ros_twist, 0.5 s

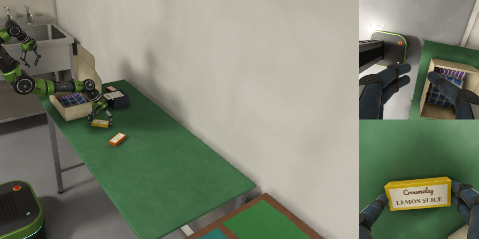R 618 -249 19, 0 0 -100, -74 68 0, 94, tips 0 -56 146, 12 55 147, -12 55 147. L 390 210 254, -1 0 -100, 100 9 -1, 27, tips 0 22 145, 12 -22 146, -12 -22 147. Base. Camera -49 -1786 1071, 54 66 -52, 80 -59 9

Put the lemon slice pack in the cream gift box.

right_twist: {linear: {x: -0.017, y: 0.003, z: 0.110}, angular: {x: 0.02, y: 0.01, z: 0.10}}
right_gripper: {position: 0.079}
right_thumb: {thumb_x: 0.000, thumb_y: 0.000, thumb_z: 0.000}
right_index: {index_x: 0.000, index_y: 0.000, index_z: 0.000}
right_middle: {middle_x: 0.000, middle_y: 0.000, middle_z: 0.000}
left_twist: {linear: {x: 0.000, y: 0.000, z: 0.000}, angular: {x: 0.00, y: 0.00, z: 0.00}}
left_gripper: {position: 0.027}
left_thumb: {thumb_x: 0.000, thumb_y: 0.000, thumb_z: 0.000}
left_index: {index_x: 0.000, index_y: 0.000, index_z: 0.000}
left_middle: {middle_x: 0.000, middle_y: 0.000, middle_z: 0.000}
cmd_vel: {linear: {x: 0.000, y: 0.000}, angular: {z: 0.000}}
